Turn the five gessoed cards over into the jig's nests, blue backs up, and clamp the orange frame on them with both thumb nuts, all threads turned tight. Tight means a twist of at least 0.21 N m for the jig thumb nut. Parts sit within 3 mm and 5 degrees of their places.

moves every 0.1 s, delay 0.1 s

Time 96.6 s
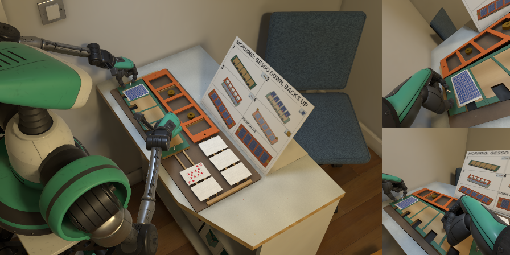C548 R478814535467577555567478570000t521544580i517548625m506544574r490540566l477539559e468790407 L443821597504600503421506439017t515476625i515431625m506456574r490459566l478461560e357731546

L494501497
L493500496
L492500496
L492500496
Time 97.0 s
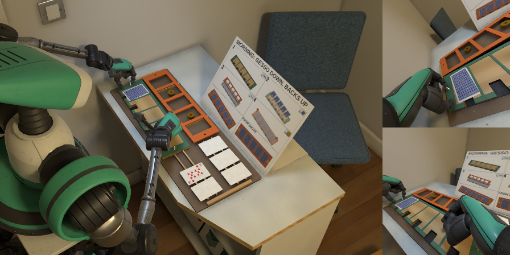C548 R478814535467577555567478570000t521544580i517548625m506544574r490540566l477539559e468790407 L441822596504600504421506439018t515476625i515429626m506456574r490459566l478461560e355731545

L493499496i500503500
L495499497
L496499498
L499498499i500503499
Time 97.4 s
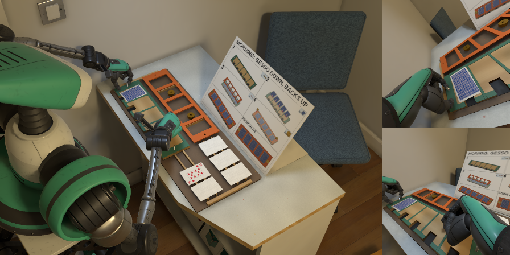C548 R478814535467577555567478570000t521544580i517548625m506544574r490540566l477539559e468790407 L438821595504600504421506439018t515476625i515429626m506456574r490459566l478461560e353730545

L501496501
L503490501i500503499
L503484501
L503478499i500501500
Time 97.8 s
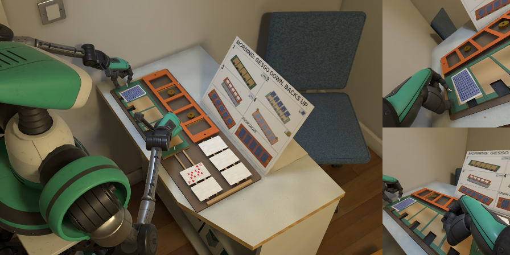C548 R478814535467577555567478570000t521544580i517548625m506544574r490540566l477539559e468790407 L439819595504600504421506439017t515476625i515432625m506456574r490459566l478461560e352730544

L504476497i500499501
L503483497
L501493498i500499500
hold
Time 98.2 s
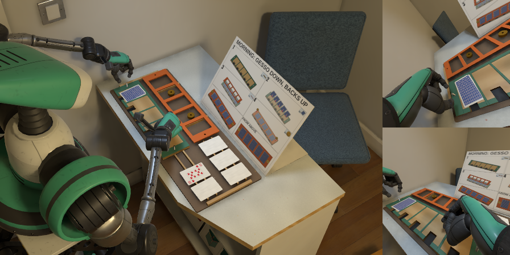C548 R478814535467577555567478570000t521544580i517548625m506544574r490540566l477539559e468790407 L440812594504600504421506439017t515476625i515431626m506456574r490459566l478461560e350728544

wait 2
R504500499 L504499495500502497500t501505500i500495500
R508500498 L509498488500503495500t500510500i499490500
R515500497 L517498478500503493500i500491500
R519500495 L524498468500503493500i500495500
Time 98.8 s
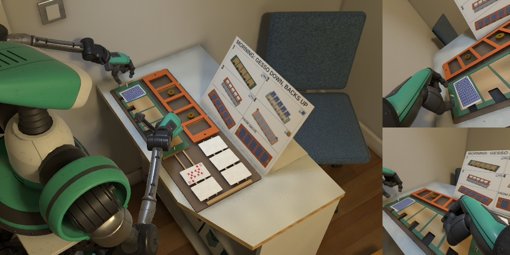C548 R480814535467577555567478570000t521544580i517548625m506544574r490540566l477539559e469790406 L441811592508600503420508441025t515481625i515426626m506456574r490459566l478461560e349728543

R526500494 L533497458500503492500
R530499493500499500500 L539497450500503492500
R536500492 L543496445500503492500
R540500490 L545496443500503492500e519512506
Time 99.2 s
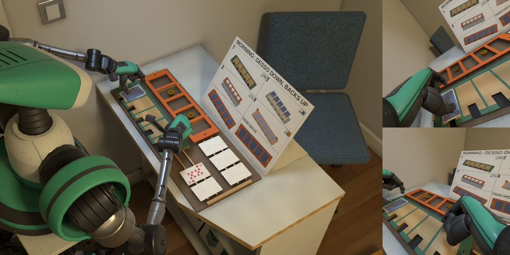C548 R489814533467577555567478571000t521544580i517548625m506544574r490540566l477539559e476788405 L454810577518598503419517444032t515486625i515421625m506456574r490459566l478461560e351730544

R544501489 L545496443501503492500e525514507
R546500489 L546496443501504493500e528519506
R547501489 L545497443500504493500e532524504
R547501490 L546498444500503493500e536526502
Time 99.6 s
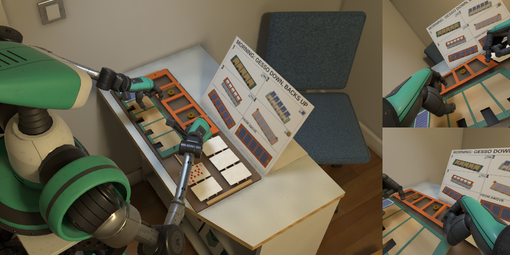C548 R506814529467577555567478571000t521544580i517548625m506544574r490540566l477539559e487783402 L472809554529596503419526448032t515486625i515421625m506456574r490459566l478461560e360736546

R544503490500499500500 L546499445500503492500e540528499
R540503491 L546500445500503492500e542530495
R534504492 L544503448500503492500e542531491
R529505493 L543506452501503491500e541530487
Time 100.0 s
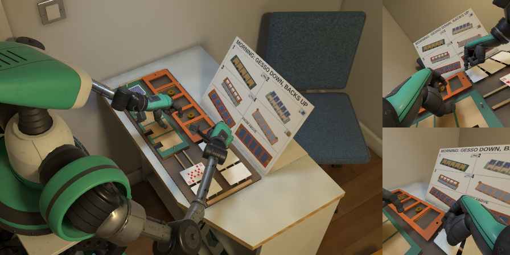C548 R524815525467577555566478572000t521544580i517548625m506544574r490540566l477539559e497776401 L491808532538592501420534451032t515486625i515421625m506456574r490459566l478461560e375747546

R523507494 L537509461501503491500
R518507496 L530512471501503492500
R509508498 L519513484500503494500
R504506499 L511512494500502496500
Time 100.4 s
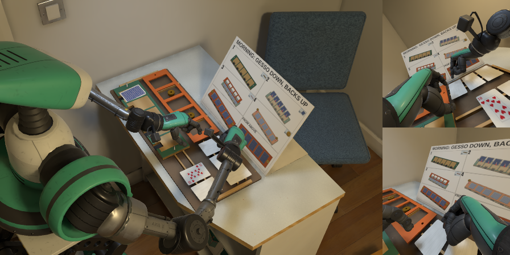C548 R534818522466576555566478572000t521544580i517548625m506544574r490540566l477539559e500772402 L507811515549587500422544455032t515486625i515421625m506456574r490459566l478461560e389758540

R501503500 L504507500500501497500
R500501500 L501504500
hold
hold
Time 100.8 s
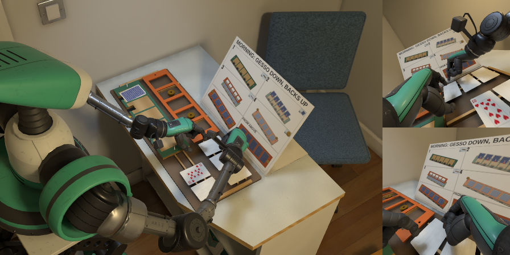C548 R535819522466576555566478572000t521544580i517548625m506544574r490540566l477539559e500773403 L510814514552585499423547456032t515486625i515421625m506456574r490459566l478461560e391761538

hold
R500505500 Lt501493500i500505500
R501510500 L501500501
R500513500499500501500 L506504503t500494500i500505500
R500512500 L511509506t500495500i500505500
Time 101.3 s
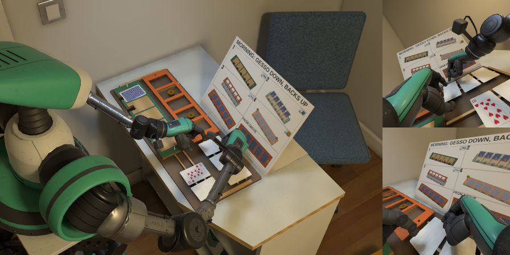C548 R535821522466577555566478572000t521544580i517548625m506544574r490540566l477539559e500773404 L510815514552585499423547456026t515481625i515424626m506456574r490459566l478461560e391762538

R500510500 L515512509501499501500t500495500i500505500
R501508500 L515511509t500495500i500505500
L513507508t500495500i500506500e512501497
L509505506t500495500i500506500e509500499
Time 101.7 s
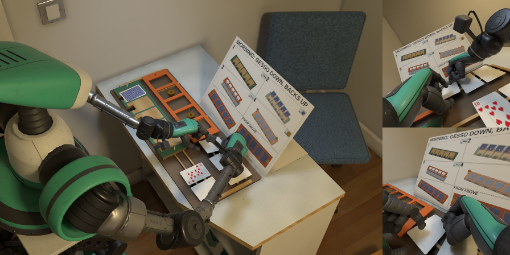C548 R535826522466577554566479572000t521544580i517548625m506544574r490540566l477539559e498774406 L516819517552586500423547456017t515475625i515430626m506456574r490459566l478461560e395763536

L505502504t500494500i500506500e505499500
Lt500495500i500506500
Lt499494500i500506500
Lt499494500i500506500
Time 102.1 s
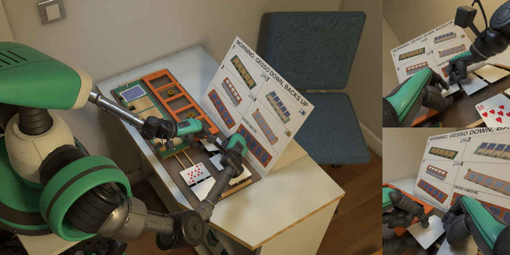C548 R535826522466577554566479572000t521544580i517548625m506544574r490540566l477539559e498774406 L518820518552586501423547456007t515469625i516437626m506456574r490459566l478461560e398763535

Lt500494500i501506500
Lt500494500i501506500
Lt500494499i501507499
Li501505498
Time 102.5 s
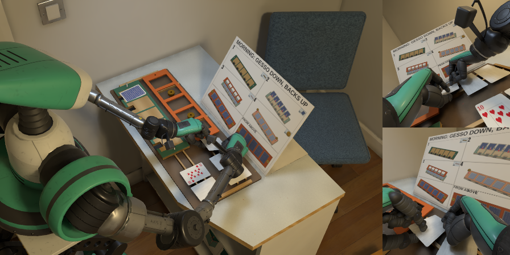C548 R535826522466577554566479572000t521544580i517548625m506544574r490540566l477539559e498774406 L518820518552586501423547456000t515462625i516443626m506456574r490459566l478461560e398763535

Lt501492496i501509496m500500498r500500498l501500498
Lt502488495i502513495m500500497r500500497
Lm500500497r500500497l501500497
Lm500500497r500500497
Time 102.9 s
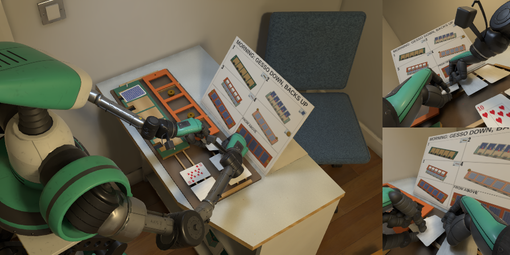C548 R535826522466577554566479572000t521544580i517548625m506544574r490540566l477539559e498774406 L518820518552586501423547456000t515460624i516445626m506456572r490459564l479461558e398763535

Li502511496m500500497r500500497l501500498
Lm500500497r500500497l501500498
hold
R500497498 L500496500m500500497r500499497l500500498
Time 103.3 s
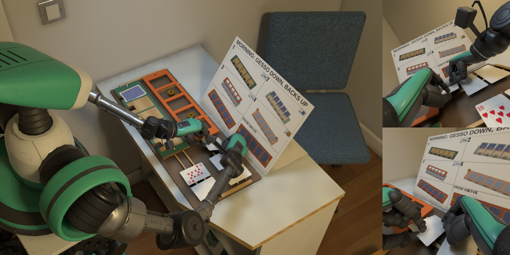C548 R535826522466577554566479572000t521544580i517548625m506544574r490540566l477539559e498774406 L518820518552585501423547456000t515460624i516445626m506456569r490460561l479461556e398763535

R502492496 L501489501
R504487493 L503476503499500502500m500500497r500499497l500500498
R505482491 L503464506498499504500
R508481486 L497454514495498508500t501492497i502511496m500499497r500499498l500499499e500463521
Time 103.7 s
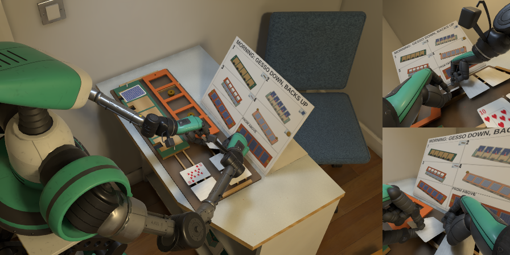C548 R536823521466577554566479572000t521544580i517548625m506544574r490540566l477539559e499773404 L519816519551586500423546456000t515459623i517446625m506456565r490459558l479461553e398761537

R511480482 L486451524491496514500e495450526
R514482478 L471458534488495521500
R514486475 L456475541486494526500t500493498r499499499l500499499
R514493476501499500500 L446491546484494528500
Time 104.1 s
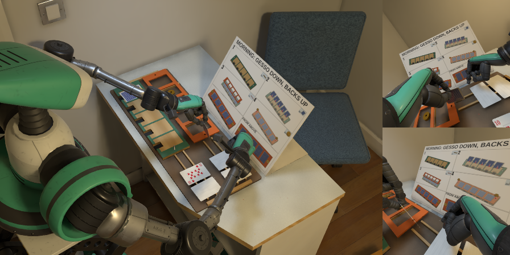C548 R540816515466577554567479572000t521544580i517548625m506544574r490540566l477539559e503772396 L515800525540592495420532449000t516458623i517447625m506455563r490458556l479460552e396744546

R512500480501499499500 L441500550484494528500
R508507488 L440505553485494527500
R502512497 L439508554485494525500e479486503
R498513503 L441511553486495524500
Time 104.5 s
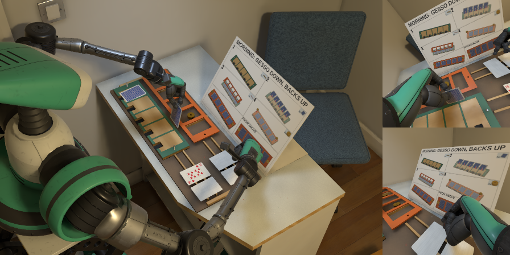C548 R545814506466577555566477572000t521544580i517548625m506544574r490540566l477539559e503771391 L492797543506597477420491440000t516458623i517447625m506455563r490457556l478459551e384733550

R497510505 L444513551487495523500
R498506503 L450516544489496520500
L459517535491496517500
L471516526494497513500
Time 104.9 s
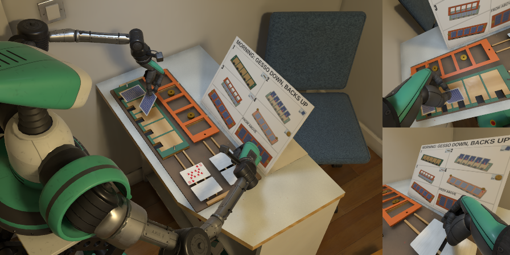C548 R544819507466577555566477572000t521544580i517548625m506544574r490540566l477539559e502773393 L466802564476587457435453440000t515458623i517447625m506455563r490457556l478459551e380731550

L481513517496498509500
L489509510498499505500
hold
hold
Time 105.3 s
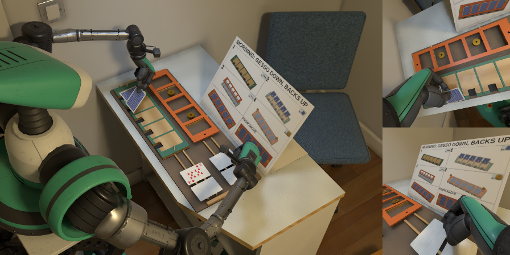C548 R544819507466577555566478572000t521544580i517548625m506544574r490540566l477539559e502773393 L457807572467580450444440442000t515458623i517447625m506455563r490457556l478459551e383733550

hold
hold
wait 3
L502501503501503497500
L504502505502505495500
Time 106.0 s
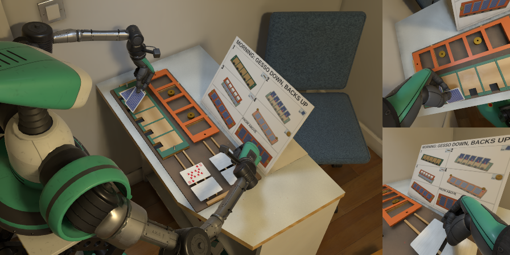C548 R544819507466577555566478572000t521544580i517548625m506544574r490540566l477539559e502773393 L457807572466580450444440442000t515458623i517447625m506455563r490457556l478459551e383733550

L503505504502504495500
L501506502501502497500t501493498l500499500
L500506500
L500503500
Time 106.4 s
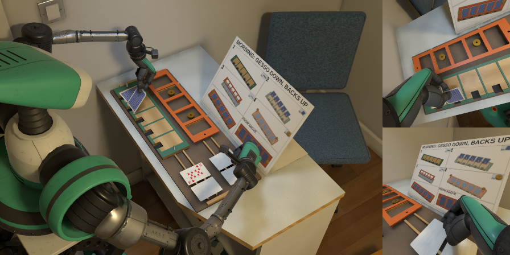C548 R544819507466577555566478572000t521544580i517548625m506544574r490540566l477539559e502773393 L458809574468583453438445444000t515458623i517447625m506455563r490457556l478459551e382734550

L499502499
L498501499
hold
hold
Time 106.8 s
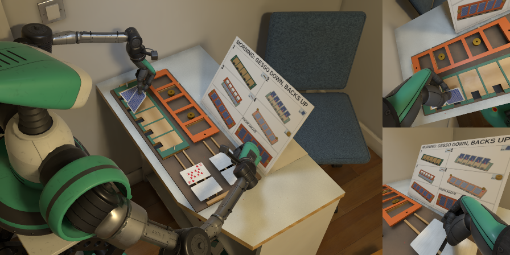C548 R544819507466577555566478572000t521544580i517548625m506544574r490540566l477539559e502773393 L458810574468583454438445444000t516458624i517447625m506455563r490457555l478458551e382734550

hold
Lt501497499i501505498
R500499500 L501502500t500499500i500501500
R500498500 L503506501t500501500i500499500e506499500
L506510502t500502500i500499500
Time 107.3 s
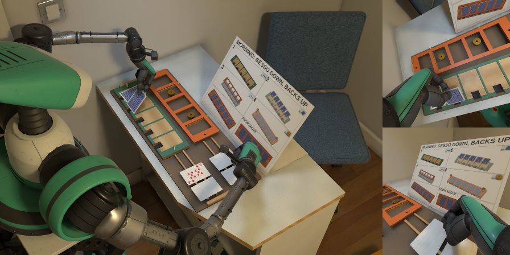C548 R544819507466577555566478572000t521544580i517548625m506544574r490540566l477539559e502773393 L458811574468583454438445444000t516458624i517446626m506455563r490457555l478458551e382735550

R500498500 L508512504t500502500i500498500
R500498500 L508514504t500503500i500497500
R500497500 L508513504t500509500i499492499m500501504r500501504l501502502
L508511504t499515501i498487500l500501502
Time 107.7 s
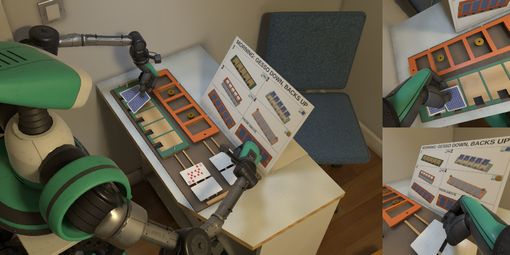C548 R544819507466577555566478572000t521544580i517548625m506544574r490540566l477539559e502772393 L460815575468582453438445444000t516461624i517444626m506455563r490457555l478458551e387736549

R500497499 L509507504t499518500i498483500m500501508r500502506l500501504
R500497499 L508504505t500517500i499484500m500500505r500501504
R500496500 L508500504m500499504r500500504l501502504
R500497500 L506496502501501499500i500495500m500500504r500499503l501502503
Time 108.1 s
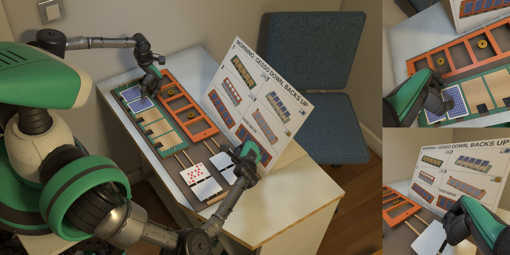C548 R544818507466577555566478572000t521544580i517548625m506544574r490540566l477539559e502772392 L464819577468583453438445444026t515482624i515425625m506456571r490459562l478460555e392738548

R500497500 L505485499503501496500i500496500r500500502l501501503
R500497500 L506475493504501493500t500501500i500499500r500500502
R499497500500501500500 L511469481506501489500r500501501l501500502
R499499499 L518469467508502486500r500501501
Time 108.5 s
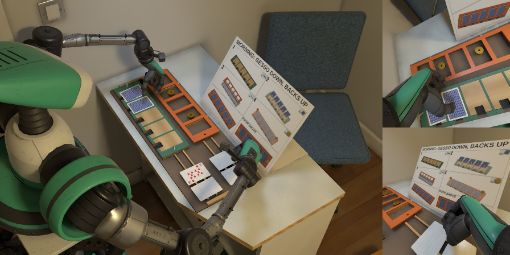C548 R544816507466577555566478572000t521544580i517548625m506544574r490540566l477539559e503772392 L467813576473586457434451443032t515485624i515421625m506456574r490459565l479461559e390736549

R500502499 L526474454509502484500e475489503
R500503500 L531482446509502484500e487492502
R500503500 L534490441509503484500
R500503500 L534495440508503485500
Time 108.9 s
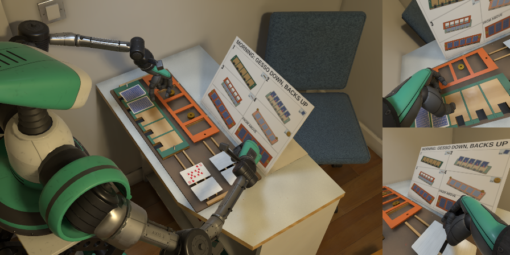C548 R544817507467577555566478571000t521544580i517548625m506544574r490540566l477539559e502772392 L478804558492595470424474440032t515486624i515421625m506456574r490460566l479461560e380732550

L534498440507502485500
R500502500 L534501440507502486500
L535504440508502486500
R500502500 L535506441508502486500e531522491
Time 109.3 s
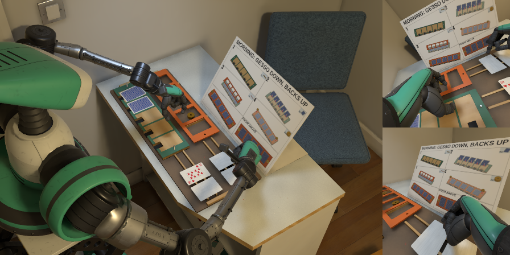C548 R544818507467577555566478571000t521544580i517548625m506544574r490540566l477539559e502772392 L493803534510598481419497441032t515486624i515421625m506456574r490460566l479461560e384736549

R500502500 L535507442508502485500e534525487
L535509443509502484500e535529483
R500501500 L534512447509502484500e534534478
R500501500 L532514453509502484500e531534475
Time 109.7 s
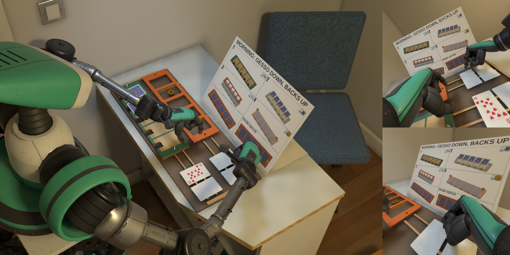C548 R544819507467577555566478571000t521544580i517548625m506544574r490540566l477539559e502772393 L508806512530595492419521445032t515486624i515421625m506456574r490460566l479461560e398746544

L527516464509501485500e524531475
L521517474508501486500e517527477
R499500500 L514516486507501489500e509520483
L508513495505501492500
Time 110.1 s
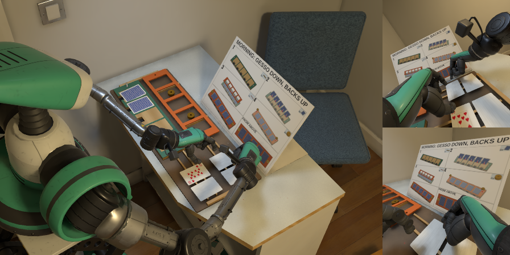C548 R544819507467577555566478571000t521544580i517548625m506544574r490540566l477539559e502773393 L518811499546589500424540449032t515486624i515421625m506456574r490460566l479461560e408758535

L503508500
R500500500
hold
hold
hold
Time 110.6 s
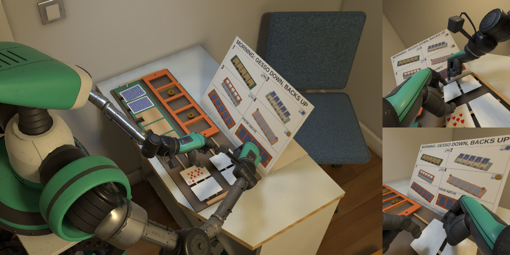C548 R544819507467577555566478571000t521544580i517548625m506544574r490540566l477539559e502773393 L520814497552585503426547452032t515486624i515421625m506456574r490460566l479461560e409762532

R500505500500500501500 Lt500495500i500505500
R500510500 L501500501
R500513500 L505504504t500495500i500505500
R500512500 L510509508t500496500i500504500
R500511499 L514511510t500496500i500504500
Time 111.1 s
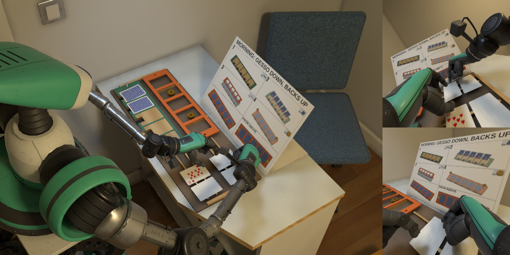C548 R544822507466576555567478571000t521544580i517548625m506544574r490540566l477539559e501774394 L521815498552585503426547452025t515481624i515426625m506456574r490460566l479461560e409762532

R500508499 L515510510t500496500i500504500
R500504500 L512508508t500496500i500504500
L508505505t500496500i500504500
L504502503t500496500i500504500
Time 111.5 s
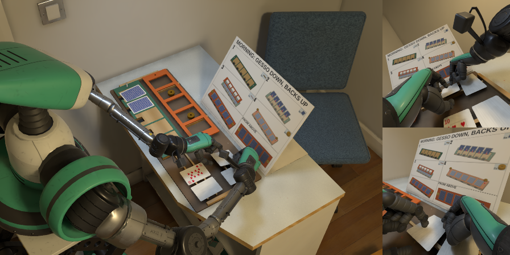C548 R544826507466576555567478571000t521544580i517548625m506544574r490540566l477539559e500775396 L527819502552585503426547452018t515476624i515430625m506456574r490460566l479461560e412763529

Lt500496500i500504500
R500499500500499500500 Lt500496500i500504500
Lt500496500i500504500
L500500500t500496500i500504500
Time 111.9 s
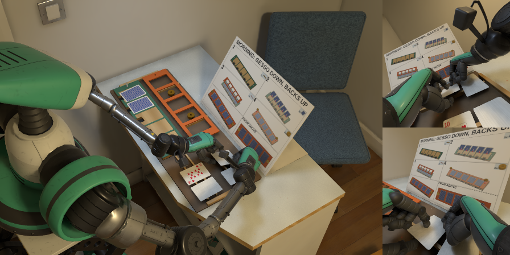C548 R544826507466576555566478572000t521544580i517548625m506544574r490540566l477539559e500775396 L528820502552585503426547452011t515472624i516435625m506456574r490460566l479461560e413763529

Lt499496500i500505500
Lt499496500i500505500
Lt500496500i501505500
Lt500496500i500505500
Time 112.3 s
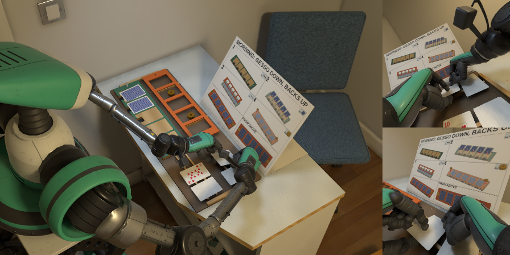C548 R544826507466576555566478572000t521544580i517548625m506544574r490540566l477539559e500775396 L528820503552585503426547452004t515467624i516440626m506456574r490460566l479461560e413763529

Lt500495500i500505500
Lt500495500i501505500
Lt500498499i500503499
Lt501495498i501507497m500500499r500500499l500499499
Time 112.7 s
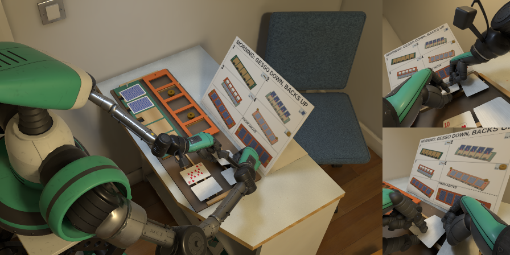C548 R544826507466576555566478572000t521544580i517548625m506544574r490540566l477539559e500775396 L528820502552585503426547452000t515463625i516445626m506456574r490460566l479461560e413763529

Lt501490496i502511495m500500497r500500497l500500497
Lt501489496i502511495l501500497
R501497498 L500496500i502511496m500500497r500500497l501500497e503495502
R502491496 L501489501500499501500m500500497r500500497l501499497
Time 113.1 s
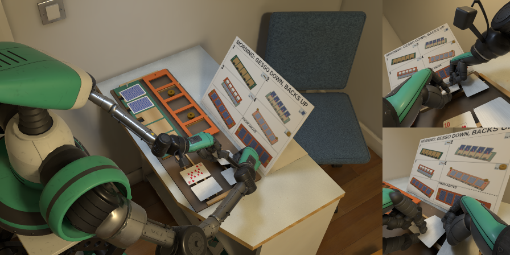C548 R544826507466576555566478572000t521544580i517548625m506544574r490540566l477539559e500775396 L528820503552585503426547452000t515461624i516446625m506456572r490460564l479461557e413763529

R505485492e508492487 L502476503499499502500m500500497
R507481488 L503464506498499504500m500500497r500500497l500500498
R507479483 L497454514495499508500m500500497l500500498
R504481477 L486450524491497514500m500500497r500499497l500500498e491459528
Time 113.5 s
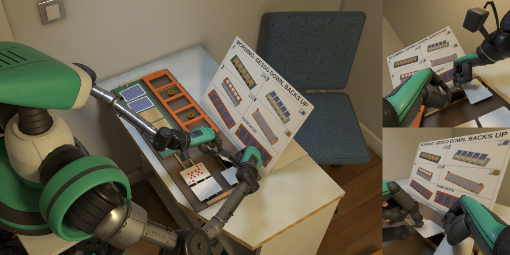C548 R546821504466576555566478572000t521544580i517548625m506544574r490540566l477539559e502772392 L528812504550586503426545450000t515460623i517448625m506456568r490460560l479460554e414758532

R498485472 L471457535488496520500
R490489470500500500500 L456474543485496525500t501493498m500500497r500499498l500499499
R484493470 L446491548483496528500
R481495470500500500500 L441499552483495528500e463473519
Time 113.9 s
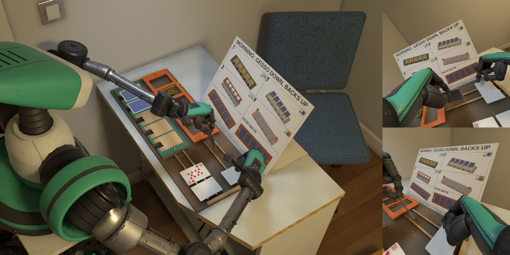C548 R546815494466577555566478572000t521544580i517548625m506544574r490540566l477539559e503770379 L518797516528596491421518442000t515459623i517449625m506456565r490459557l479460552e407743543

R480497471 L440503554484495526500m500499499r500499499l500499499e464478514
R479498471 L439507555485495525500e467484510
R478501474 L441511553486496524500
R478505477 L444514551486496523500t502493498r499498499
